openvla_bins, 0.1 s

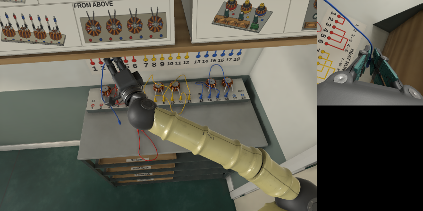R -149 -144 629, -47 -73 50, -14 -50 -85, 11. Base. Camera 965, -3 -54 -84

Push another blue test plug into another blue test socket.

128 128 128 128 128 128 16 128 128 128
